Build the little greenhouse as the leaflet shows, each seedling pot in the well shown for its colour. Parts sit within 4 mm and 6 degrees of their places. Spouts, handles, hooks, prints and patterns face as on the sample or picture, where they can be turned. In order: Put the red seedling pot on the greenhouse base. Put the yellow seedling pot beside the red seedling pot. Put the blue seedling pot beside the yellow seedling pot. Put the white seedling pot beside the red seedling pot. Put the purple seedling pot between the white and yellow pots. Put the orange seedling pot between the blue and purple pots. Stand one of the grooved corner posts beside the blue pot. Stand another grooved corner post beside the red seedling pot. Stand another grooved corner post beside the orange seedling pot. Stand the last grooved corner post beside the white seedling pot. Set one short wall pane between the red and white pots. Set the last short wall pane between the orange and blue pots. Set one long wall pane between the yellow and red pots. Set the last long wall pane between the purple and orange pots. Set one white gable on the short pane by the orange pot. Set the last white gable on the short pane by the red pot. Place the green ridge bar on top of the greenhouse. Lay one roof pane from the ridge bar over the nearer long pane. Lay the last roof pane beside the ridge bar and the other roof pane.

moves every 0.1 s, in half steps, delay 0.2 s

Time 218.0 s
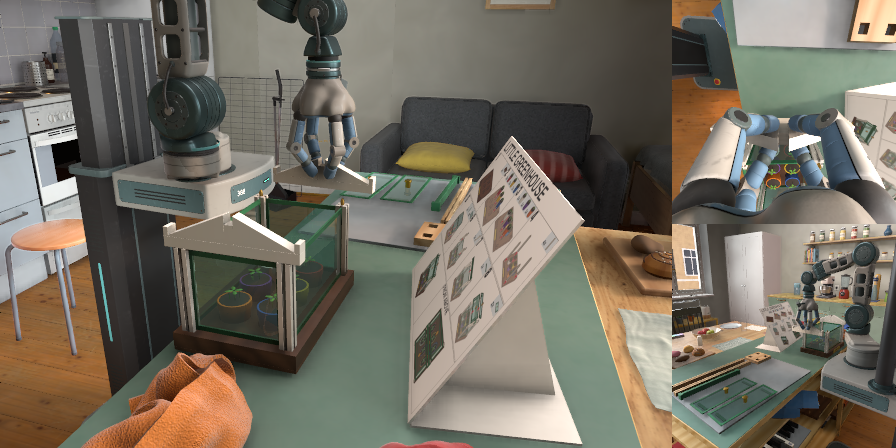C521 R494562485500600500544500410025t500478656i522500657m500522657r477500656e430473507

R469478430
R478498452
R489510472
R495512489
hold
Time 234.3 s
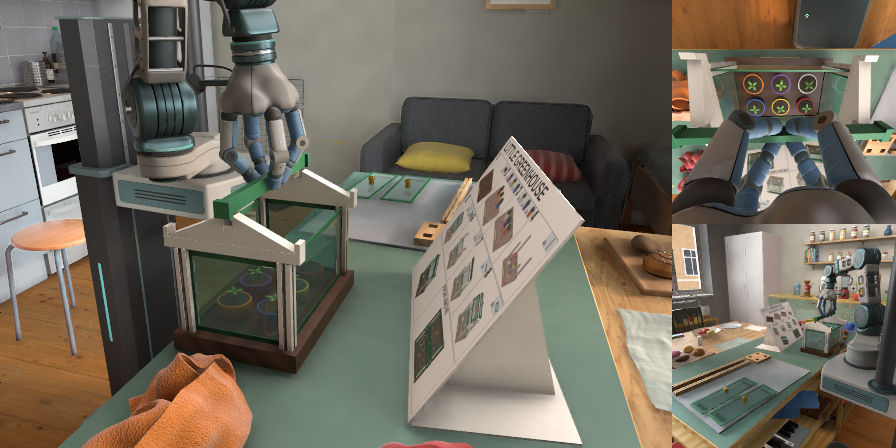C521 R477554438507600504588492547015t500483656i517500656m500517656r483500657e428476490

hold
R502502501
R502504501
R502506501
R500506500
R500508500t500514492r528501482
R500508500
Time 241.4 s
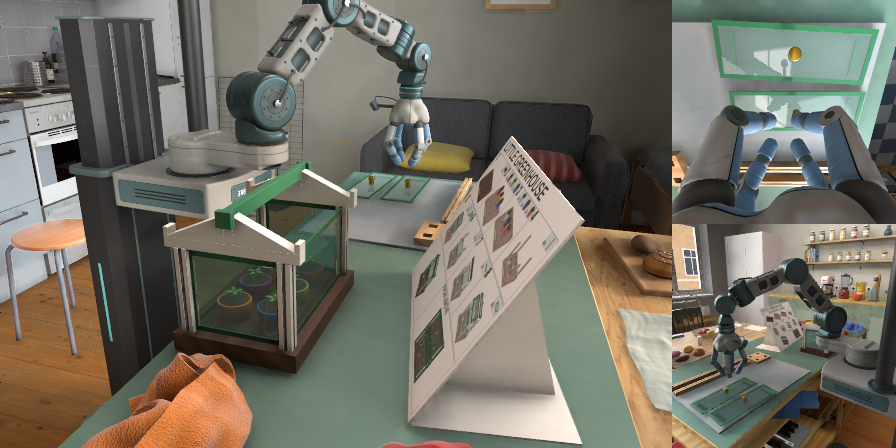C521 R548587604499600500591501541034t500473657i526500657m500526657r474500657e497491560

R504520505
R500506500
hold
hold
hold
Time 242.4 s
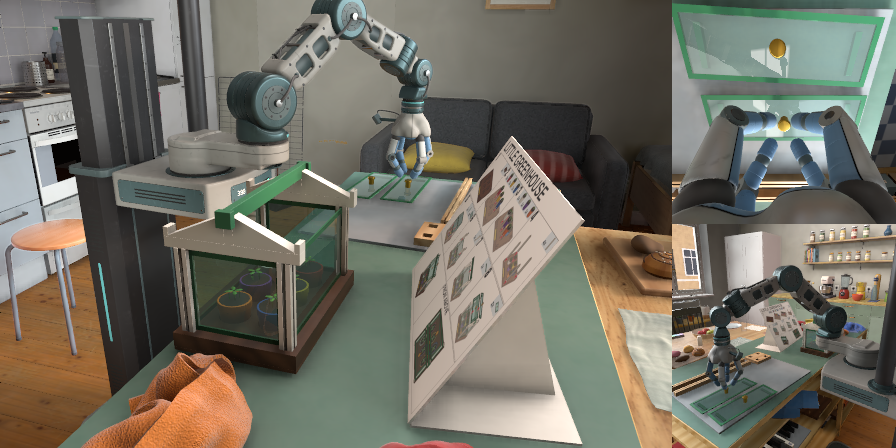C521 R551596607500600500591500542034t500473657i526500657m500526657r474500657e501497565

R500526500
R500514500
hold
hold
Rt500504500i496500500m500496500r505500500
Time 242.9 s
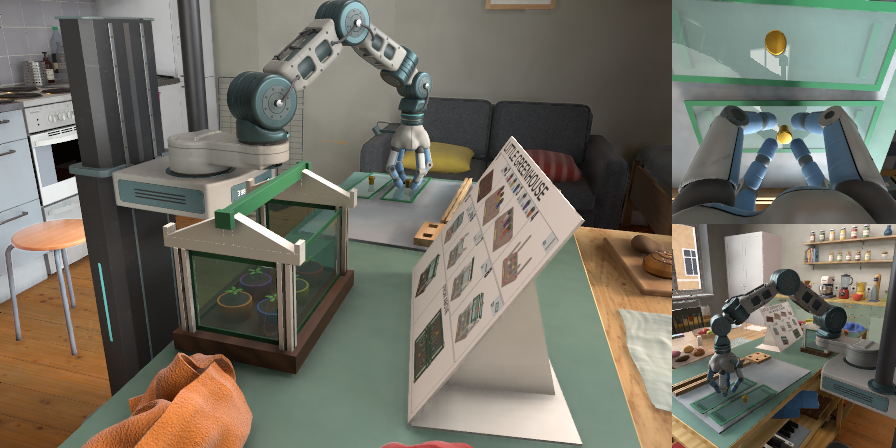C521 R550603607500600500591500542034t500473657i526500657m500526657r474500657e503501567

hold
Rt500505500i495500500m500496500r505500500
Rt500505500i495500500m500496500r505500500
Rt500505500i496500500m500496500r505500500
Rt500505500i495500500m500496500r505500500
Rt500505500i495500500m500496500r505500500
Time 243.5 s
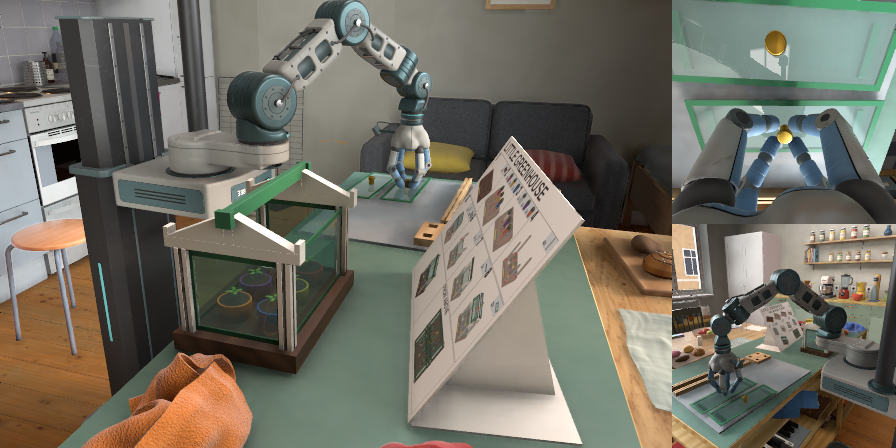C521 R550603607500600500591500542023t500480657i521500657m500521657r480500657e503501567

Rt500505500i495500500m500496500r505500500
Rt500499500i501500500m500496500r501500500
Rt500503498i494500497m500495498r505500497
Rt500509495i485500492m500487493r514500492
Rt500515492i477500487m500480488r521500487
Rt500515492i477500487m500480488r522500487
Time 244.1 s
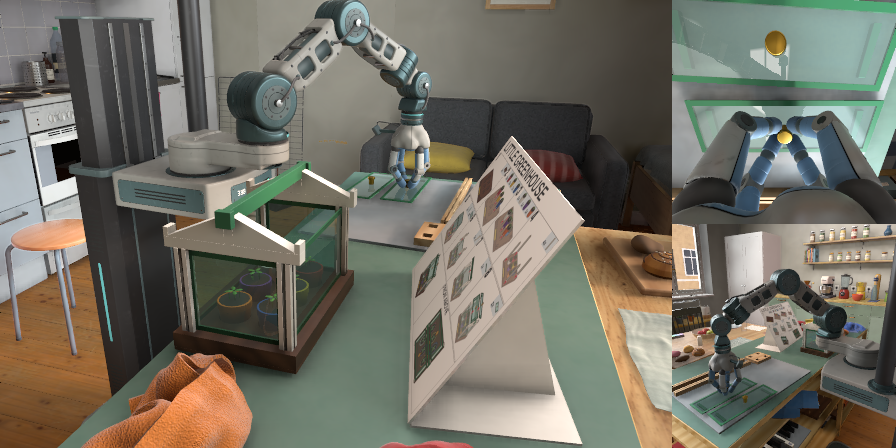C521 R550603607500600500591500542014t500484657i518500658m500517658r485500657e503501567

Rr521500488
Rt500513493i479500488
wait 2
R500484500
R498468496
R495454479
R491448458
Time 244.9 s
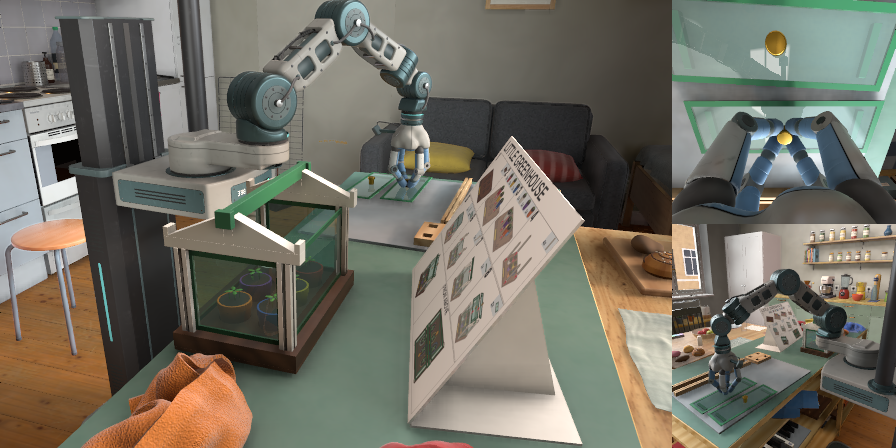C521 R550602607500600500591500542011t500486656i516500657m500515656r486500656e503500567

R486444435
R482444417
R478448405
R477452399499498502500
R476456398
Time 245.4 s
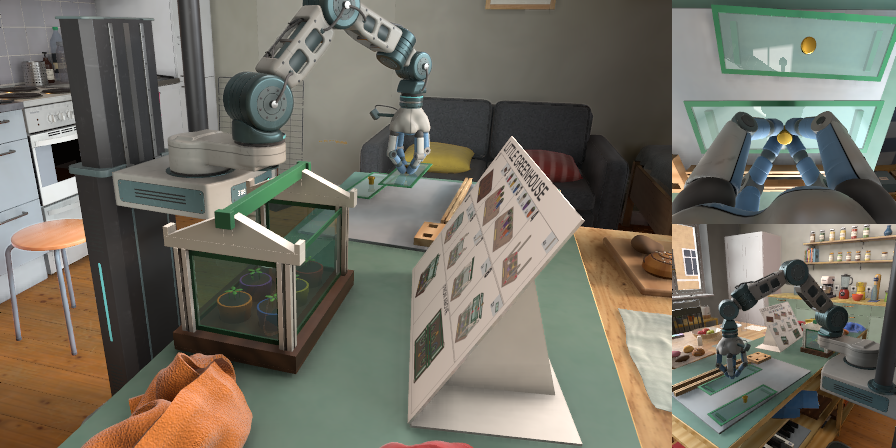C521 R548589595500600501591499541011t500486656i516500657m500515656r486500656e496491555

R476458398
R477460396
R477460396
R477462396500498500500
R476462398
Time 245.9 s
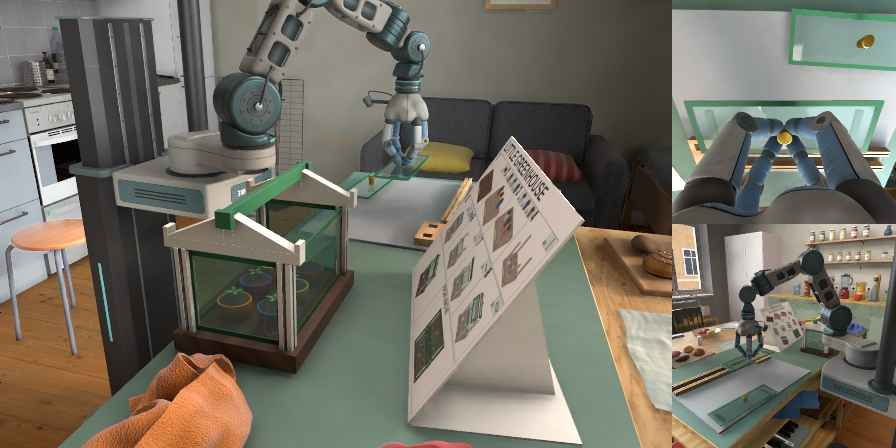C521 R542577568500600500591500542011t500486656i516500657m500515656r486500656e484481537

R476460398
R477460396497500500500
R477462396
R474464397499498502500
R471464397e453498456
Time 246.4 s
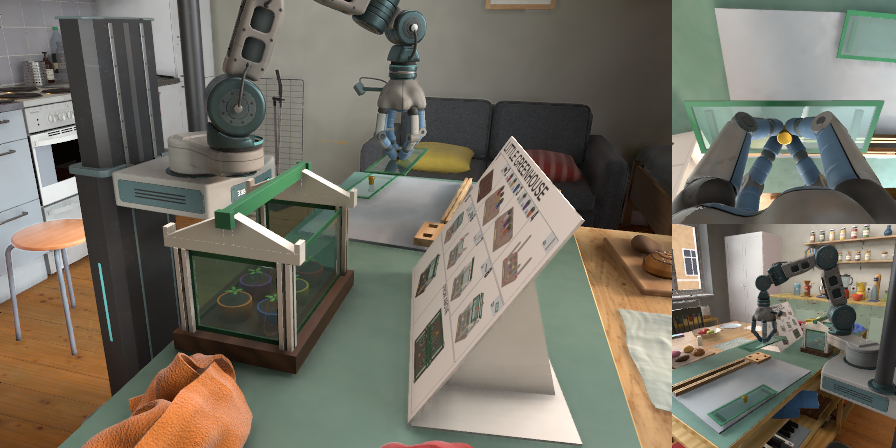C521 R535567541501600501590499543011t500486656i516500657m500515656r486500656e470476522

R469464398
R466466398
R467468399
R463472398499498502500i479499488m500480488r520499489
R459472398
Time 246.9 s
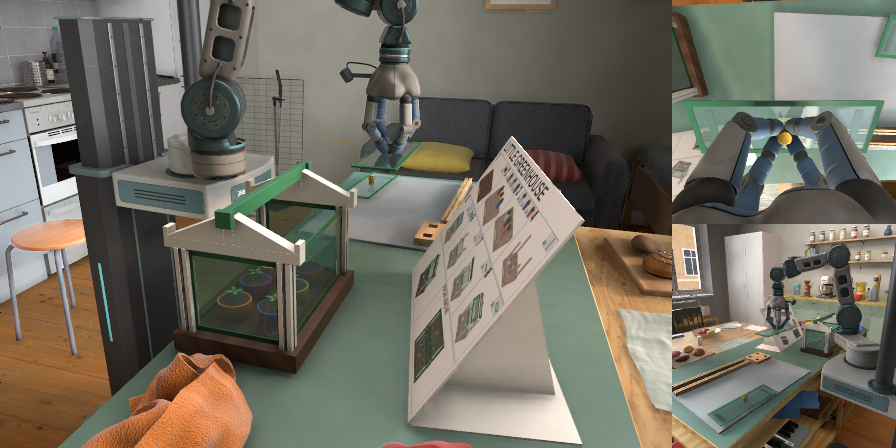C521 R528559517500600500590500544011t500486656i516500657m500515656r486500656e457475511

R457474399
R456476401
R453478401498500499500
R449480400
R449480400
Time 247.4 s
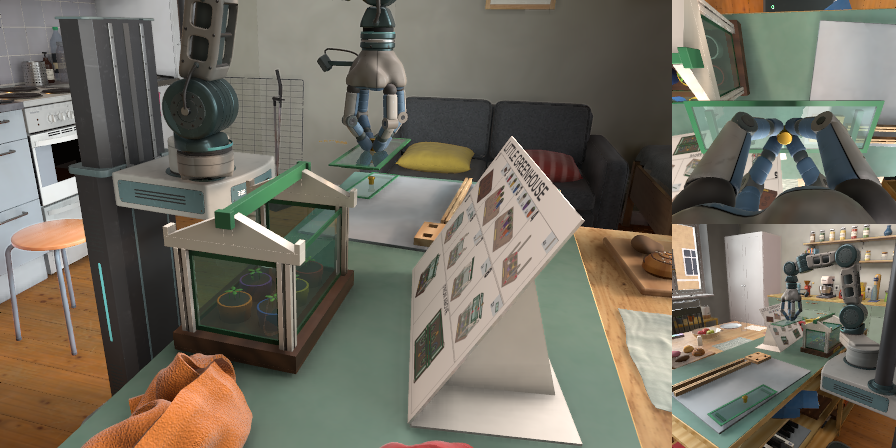C521 R517551488500600501589500545011t500485656i516500657m500515656r486500656e448474505

R449482403499498502500
R449484403i479499488r520499489
R448486402i479499488r520499489
R446490401i479499488r520499489
R447494404i479499488r520499489
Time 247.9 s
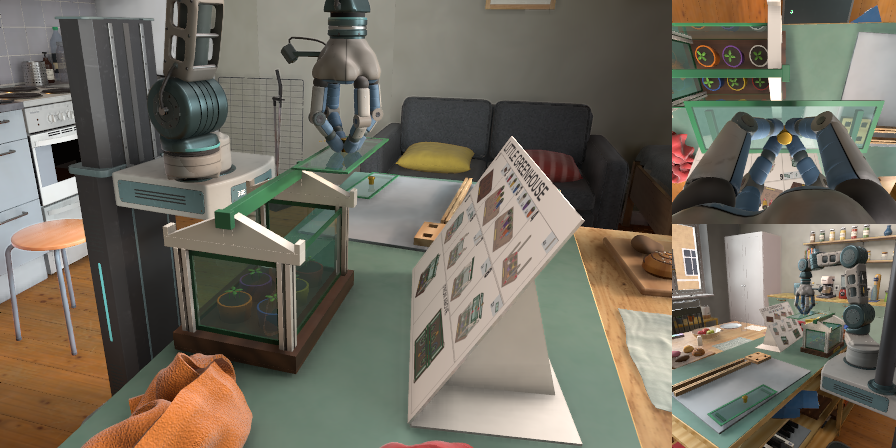C521 R504546462500600500589500546011t500485656i516500657m500515656r486500656e442474499

R452504413i479499488m501480488r520499489e491512461
R460512426i479499488m501480488r520499489
R472522450i479499488m501480488r520499489
R487524473i479498488m501480488r520498489
R495518489i479498488m501480488r520498489
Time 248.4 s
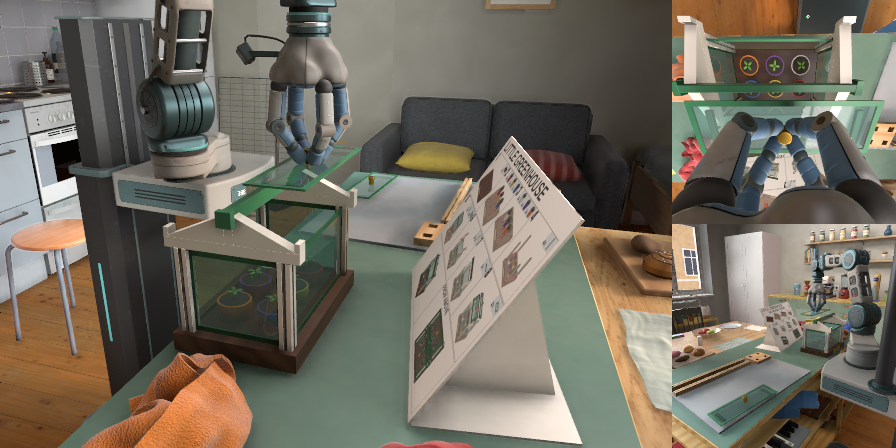C521 R491546438500600501589500546011t500485656i516500657m500515656r486500657e440477489

Ri479498488m501480488r519498489
Ri479498488m501480488r519498489
Ri479498488m501480488r519498489
R502498501i479498488m501480488r519498489
R502498501500498500500i479498488m501480488r519498489
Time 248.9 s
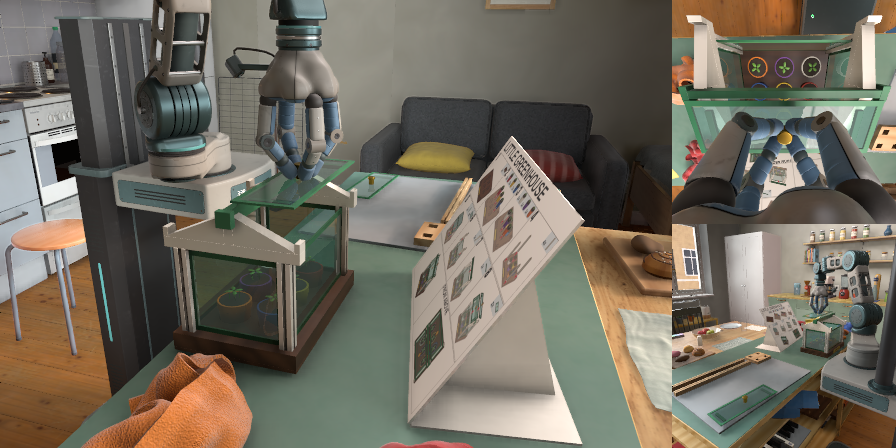C521 R489549434500600500589500546011t500485656i516500657m500515656r486500657e440478487

R502500501i479498488m501480488r519498489
R503508500i479498488m501480488r519498489
R504518498i479498488m501480488r519498489
R501518498i479498488m501480488r519498489
R499514502i479498488m501480488r519498489
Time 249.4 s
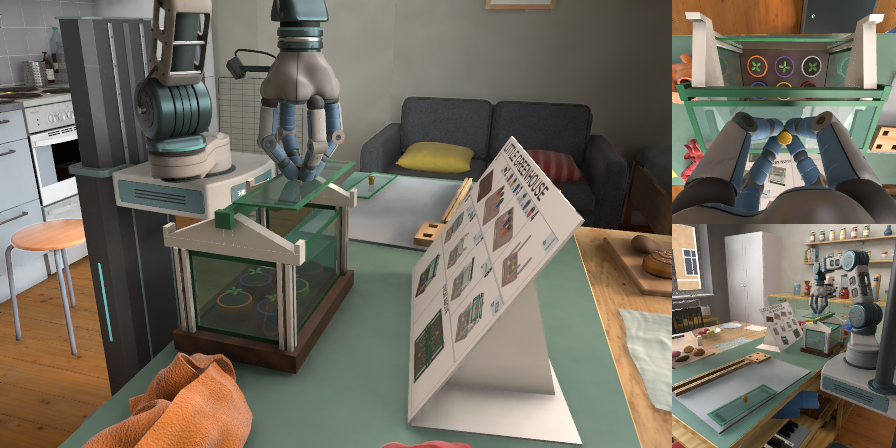C521 R489551434500600500588500547011t500485656i516500657m500515656r486500656e441478487

R496510502i479498488m501480488r519498489
R496510502t500510495i484498491m501485491r515498492
R500510500t500503498i494499497m500495497r505499497
R500510500t500499500i501500500m500501500r499500500
R500514500t500498500i502500500m500501500r499500500
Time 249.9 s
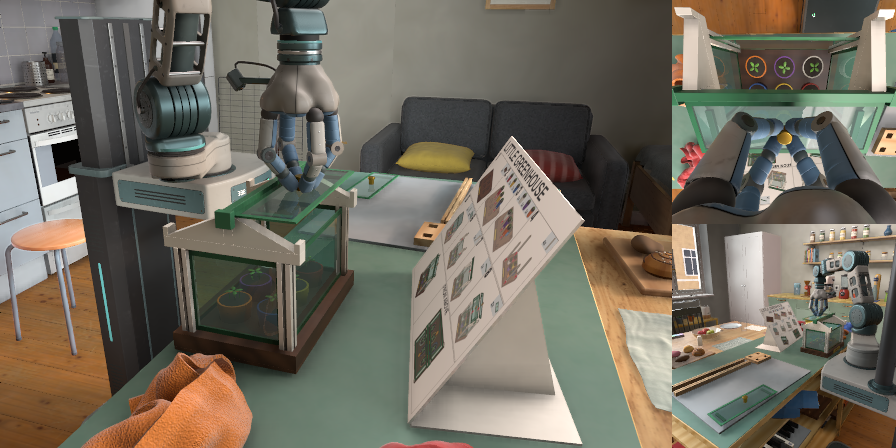C521 R489554434500600500588500547011t500485657i516500657m500515656r486500657e441478487

R500516500
R502516501m500499499
R503512500r503500498
R507508498i501500501m500496498
R510506497i501500501r505500497
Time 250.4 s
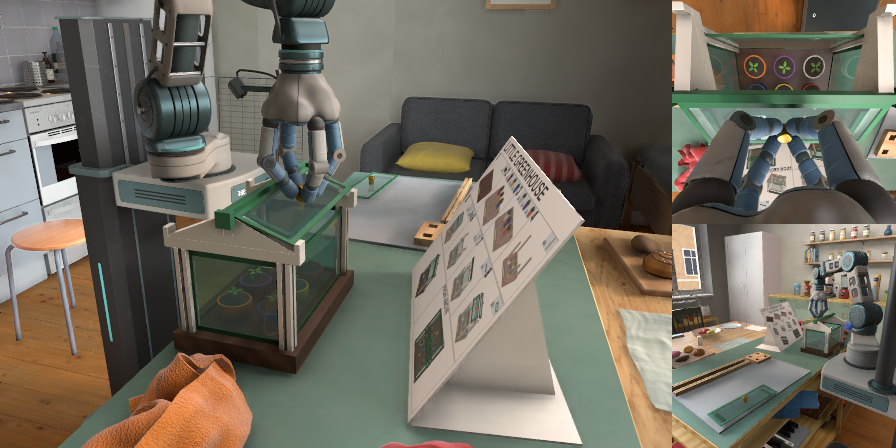C521 R489557434499600500588500547017t500484656i517500656m500520658r481500658e441479486

R510504497m500495497
Ri502500501r506500497
hold
Ri502500501m500495498r506500497
hold
Rt500496500i506500501m500499498r502500497
R503496500t500495501i507500502
R503494500t500491501i511500502m500503499r496500498
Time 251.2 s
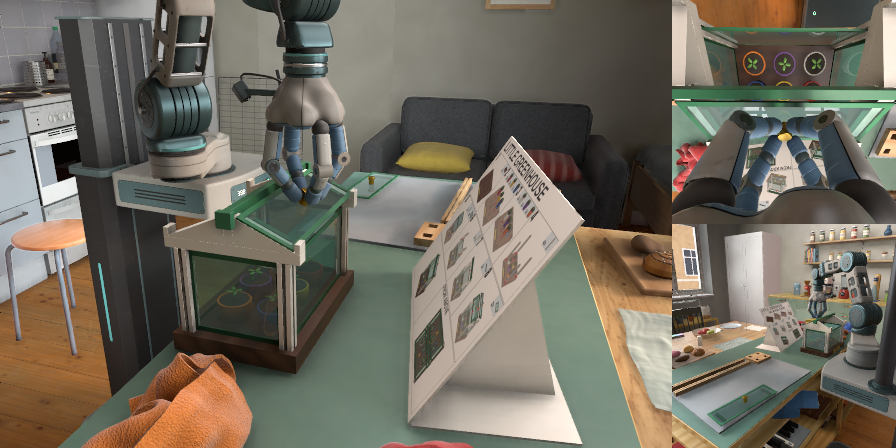C521 R491558434500600500588500547017t500483656i518500656m500519657r482500657e443479485

R503492500i510500502m500505500r494500500
Rt500496500i506500500m500506501r493500501
R501496498i501500500m500504502r495500502
R500498500i497500499r497500502
hold
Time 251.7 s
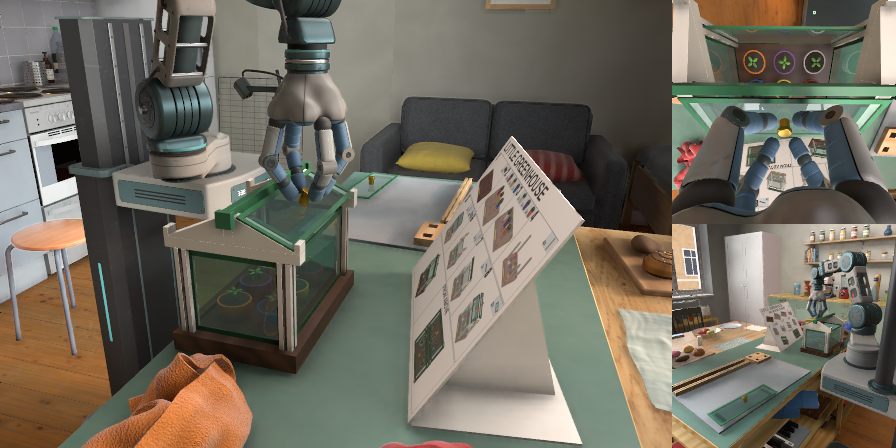C521 R491557434500600500588500547031t500474657i529500658m500524656r477500656e443479485

hold
R500484500
R500468500
R502458507
R506460519i501500500m500501500r499500500
R512468544500502500500
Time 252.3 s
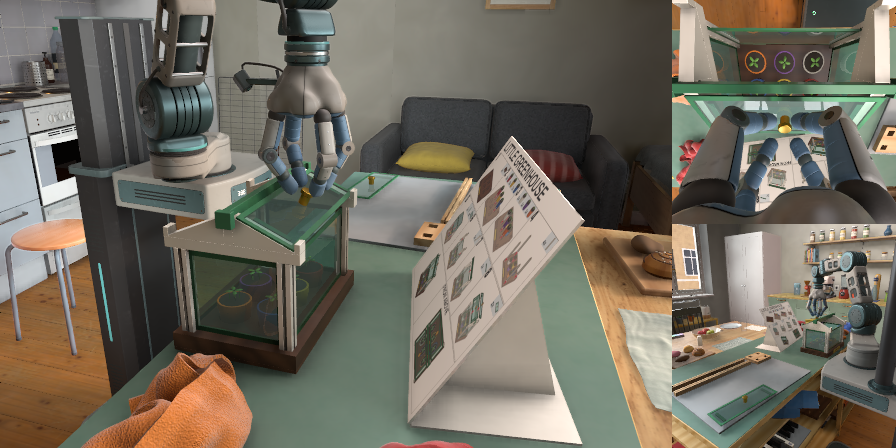C521 R491553433500600500588500547032t500474657i526500657m500525658r475500657e443479486

R519480571
R525492595
R531502607
R531508610
R530512611503502500500
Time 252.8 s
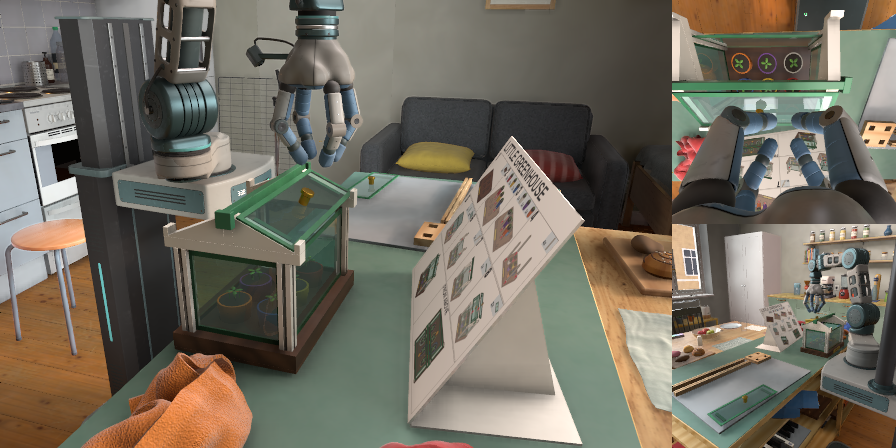C521 R495546447500600500589500546033t500474657i527500657m500526658r474500657e440475494

R528516610
R528518610e492496521
R531518610500502500500e498498516
R529518609
R531518610
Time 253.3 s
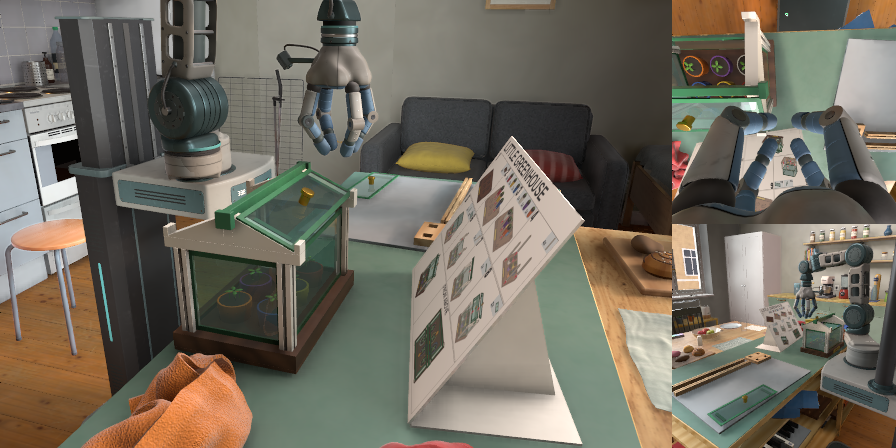C521 R503550476500600500589500545033t500474657i527500657m500526658r474500657e437473504

R528520610503502500500
R525522611
R524522609502502501500
R524522609502502501500
R523524611
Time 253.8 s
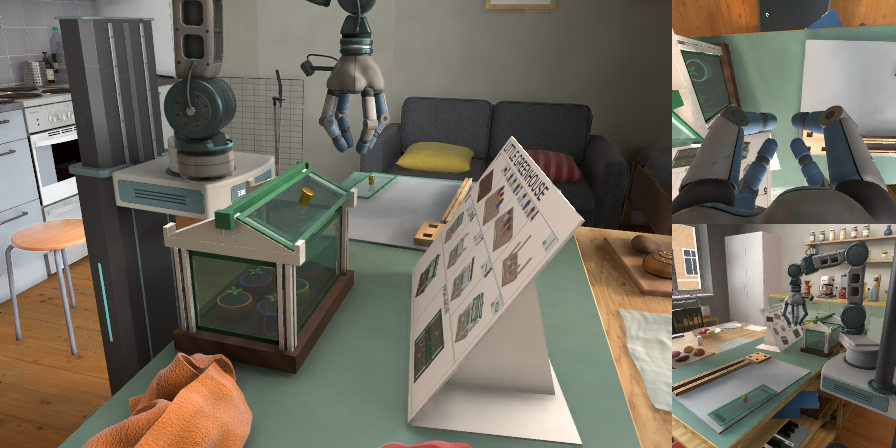C521 R510555505500600499590500543033t500474657i527500657m500526658r474500657e440473508

R520526611501502498500
R518526610
R517526609503502500500
R515528611
R515530611502502501500
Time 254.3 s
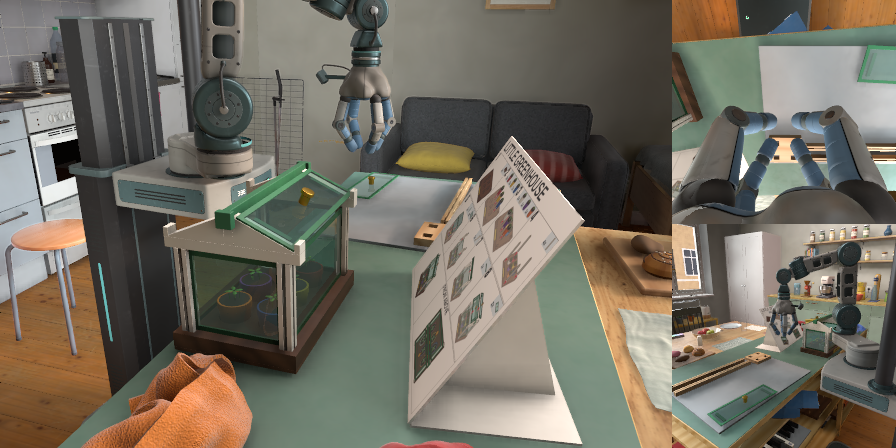C521 R516561534500600499591500541033t500474657i527500657m500526658r474500657e451473514

R513530611500502500500
R512530608
R512530608501502498500
R511530610
R513530611
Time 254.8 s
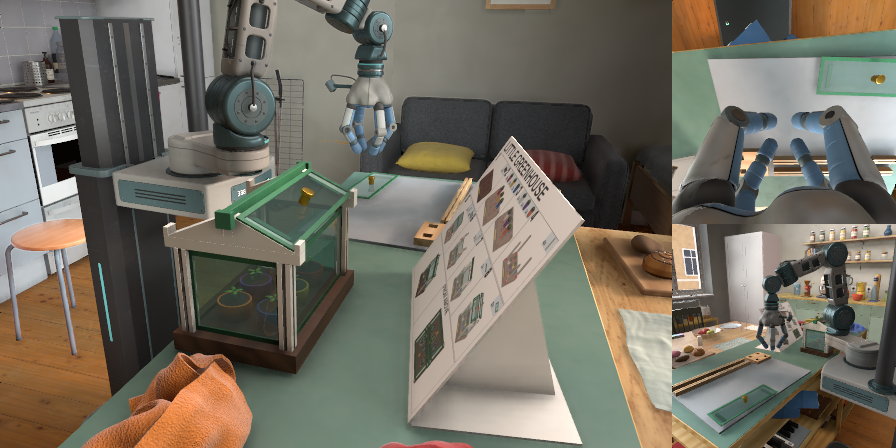C521 R520569563500600499592501540033t500474657i527500657m500526658r474500657e465474527

R511532610503502500500e546524569
R512536608
R510540604
R511544603
R510548592501502498500
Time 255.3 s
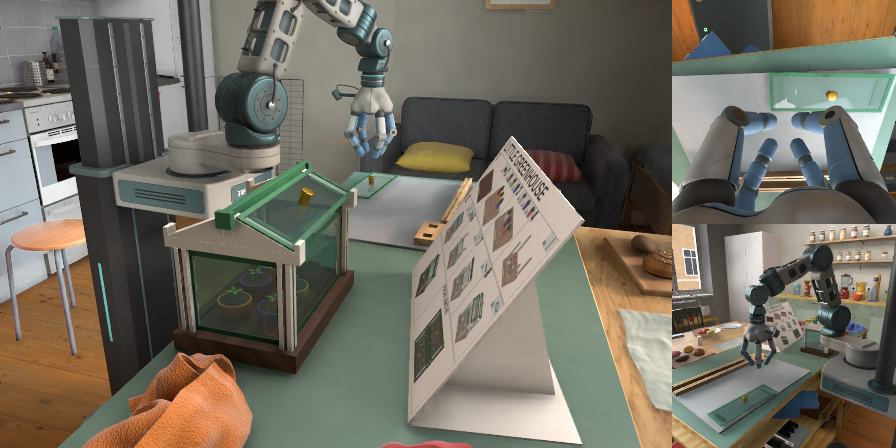C521 R523578592500600500592500538033t500474657i527500657m500526658r474500657e478479546

R509550576
R506546549
R504536525
R500520507
hold
